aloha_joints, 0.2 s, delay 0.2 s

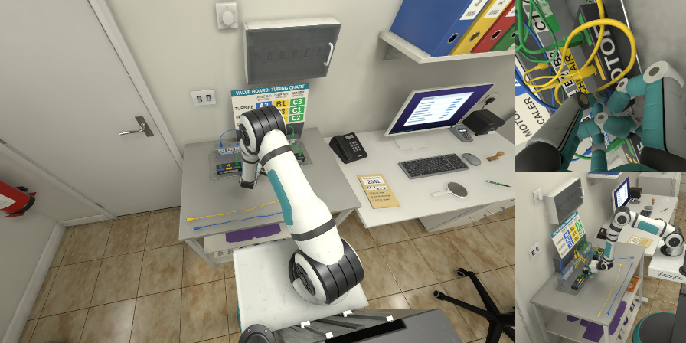R joints -16 58 111 36 -50 -120, 686 58 895, 82 -24 -52, 7 94 -33, 15, tips 0 -5 147, 26 -8 108, 16 21 108, -12 9 145, 20 7 93. Torso joints 795. Base. Camera 13 172 1732, 58 -12 -81, -20 -98 0
[-0.274, 1.015, 1.935, 0.637, -0.869, -2.093, 0.10, 0.000, -0.005, 0.147, 0.026, -0.008, 0.108, 0.016, 0.021, 0.108, -0.012, 0.009, 0.145, 0.020, 0.007, 0.093, 0.795, 0.000, 0.000, 0.000]

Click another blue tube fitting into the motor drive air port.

[-0.342, 1.041, 1.854, 0.931, -0.857, -2.188, 0.09, 0.000, 0.014, 0.133, 0.026, -0.008, 0.109, 0.016, 0.022, 0.108, 0.001, -0.005, 0.134, 0.020, 0.007, 0.094, 0.794, 0.000, 0.000, 0.000]
